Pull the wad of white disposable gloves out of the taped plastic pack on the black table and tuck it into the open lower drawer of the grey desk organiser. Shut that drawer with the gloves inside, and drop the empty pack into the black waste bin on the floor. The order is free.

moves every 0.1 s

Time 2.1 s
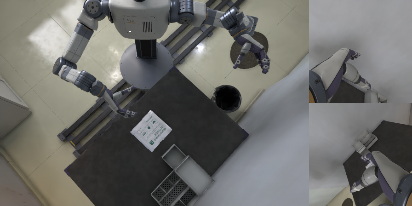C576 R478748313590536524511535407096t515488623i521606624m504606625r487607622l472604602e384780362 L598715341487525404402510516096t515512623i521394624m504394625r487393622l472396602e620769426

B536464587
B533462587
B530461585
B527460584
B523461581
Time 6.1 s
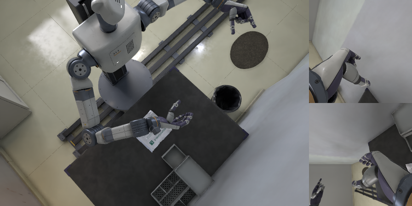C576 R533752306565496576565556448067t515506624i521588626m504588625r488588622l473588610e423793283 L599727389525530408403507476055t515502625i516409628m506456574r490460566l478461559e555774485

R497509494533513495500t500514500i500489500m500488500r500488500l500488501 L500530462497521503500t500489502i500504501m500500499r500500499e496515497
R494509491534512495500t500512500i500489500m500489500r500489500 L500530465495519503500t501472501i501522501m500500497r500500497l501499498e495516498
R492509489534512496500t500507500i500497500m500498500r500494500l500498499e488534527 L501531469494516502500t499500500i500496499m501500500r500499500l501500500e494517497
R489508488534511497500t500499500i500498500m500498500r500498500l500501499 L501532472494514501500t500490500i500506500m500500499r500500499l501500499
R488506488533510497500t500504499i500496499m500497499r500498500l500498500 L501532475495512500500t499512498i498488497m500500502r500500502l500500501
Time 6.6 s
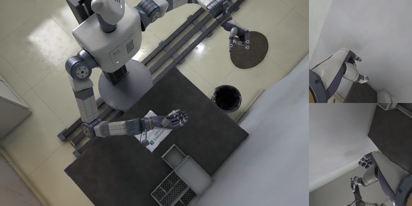C576 R529754299576453544561575475045t515517624i521577626m504578625r488577622l473579609e416811295 L597743373496522403400503505038t515490627i516418629m506456573r490460565l479461559e553782484

R487505486533509497500t502521495i500486497m500492498 L501533476496509499500t500504498i499493497l500500501
R486505486533508497500t500504500i500497500m500499500l500498500 L500534477497507498500t500515498i499484497
R485505486533507498500t500496501i500502501m500500501 L499537476499506497500i500488498
R485504486533507498500t499489502 L497538474500505496500
R486504486533506498500 L494539472502504495500
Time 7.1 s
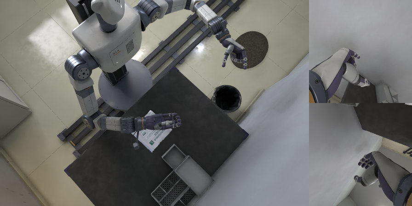C576 R522756290577436500563577511039t515520624i521574626m504574625r488575622l473577609e413822308 L596761360485520403402508517060t515504625i515403626m506456574r490460566l479461560e551791480

R486505486533505498500 L491540470504504494500
R486505486532504499500 L488540467505504493500
R487505486532503499500 L484540464506504492500
R488506486533503500500e513509521 L480538461508504491500
R488508486532503500500e508506514 L477536458509504490500
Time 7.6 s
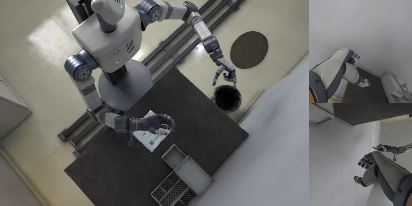C576 R515759282575445463566560544040t515519624i521574626m504574625r488575622l473577609e417828320 L589780344482531407405518524060t515504624i515402625m506456574r490460566l479461560e551802467

R488509486532503501500e499502504 L472534456510505489500
R488511484532503502500e500501501 L468532454511505489500
R488513484533503502500e500500501 L465527454511505489500
R489516485533504502500e495499496 L463524454511505489500
R488518485532504504500e495499496 L461520455511505489500
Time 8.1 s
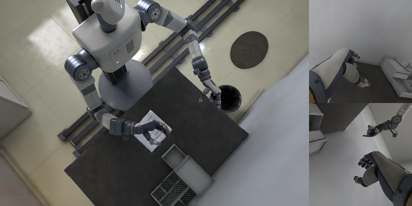C576 R508767273572481434569525568040t515519624i521574626m504574625r488575622l473577609e416828321 L570798318482553417413532539060t515504624i515402625m506456574r490460566l479461560e549813446

R487521484532504505500 L459517456511505489500
R485523484532504505500 L456514457511505490500
R484526485532504506500 L455513459511504491500e492506452
R482527486532504506500 L454510463510504492500
R480529486532504507500 L452509465511504493500
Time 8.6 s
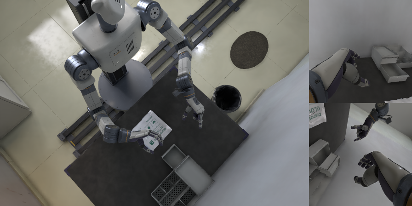C576 R500782265567528431573492568040t515519624i521574626m504574625r488575622l473577609e417828320 L547805298487570430423537552060t515504624i515402625m506456574r490460566l479461560e545817421

R478531488531504508500 L451509468511503495500
R475532490531503509500 L450509471511503496500e482499456
R472532492530502508500 L450510475511502498500e481497460
R470532494530501508500 L450510479511502499500e479496462
R467530497530500508500 L448512483511502500500e475498464
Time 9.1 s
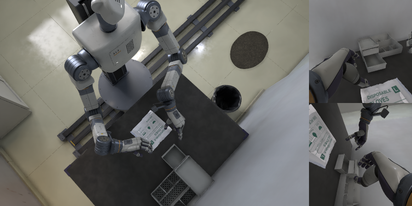C576 R485800262558569456578469554040t515519624i521574626m504574625r488575622l473577609e412827319 L521811285488583446427530562060t515504624i515402625m506456574r490460566l479461560e535817399

R464528499529500507500 L448513486512502501500e473497466
R462523501527499505500 L449514490512501502500e477493468
R460520502527497504500e476496497 L448514493513501503500e488484468
R458515503526496502500e466494494 L448515497513500503500e497477468
R456509503525496500500e455490494 L449514500514500503500e499473467
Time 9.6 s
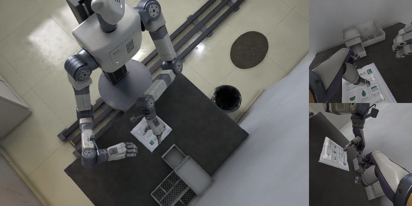C576 R465811264554584497578451538040t515519624i521574626m504574625r488575622l473577609e400826317 L494819283484593466427512568060t515504624i515402625m506456574r490460566l479461560e526811383

R454503503524496497500e449486496 L450514504514500502500e496472467
R454498503522496495500e453484498 L452512506514500502500e492471469
R468497502515497496500e469489499 L467509506510499501500e493480478
R487499501
L499501501
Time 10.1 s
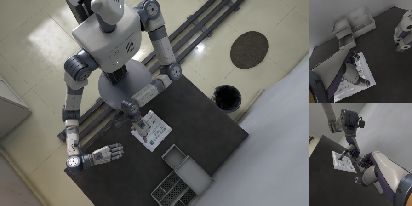C576 R449811266558579521574438527040t515519624i521574626m504574625r488575622l473577609e382820316 L478823285483597481426500568060t515504624i515402625m506456574r490460566l479461560e523801370

hold
hold
hold
hold
L500500499
